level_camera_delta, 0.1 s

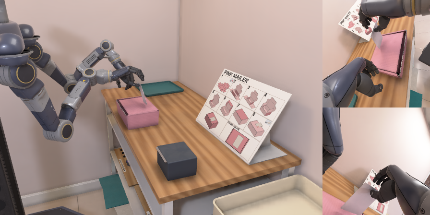R -109 362 1227, 80 60 5, 58 -79 22, 22, tips 15 28 125, 21 65 125, 4 65 126, -13 65 122, -28 67 109. L -213 433 1369, -7 100 3, -91 -7 41, 31, tips 15 -23 125, 21 -70 125, 4 -70 125, -12 -70 122, -27 -73 109. Base. Camera 1419, 0 38 93, 100 0 0

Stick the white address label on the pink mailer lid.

R507501503502498501501t500500500i500500500m500500500r500500500l500500500 L500500500500500500501t500500500i500500500m500500500r500500500l500500500 B500500500
